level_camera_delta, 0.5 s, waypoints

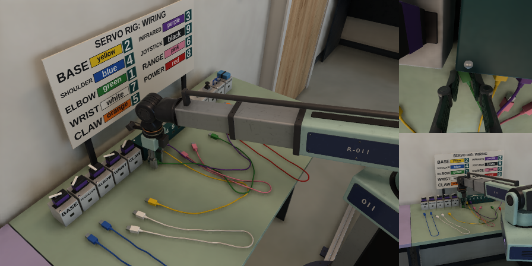R -144 791 770, 0 100 0, 44 0 90, 22. Base. Camera 1608, 0 65 76, 100 -1 0

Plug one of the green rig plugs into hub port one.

R500500500500500500478 B500500500
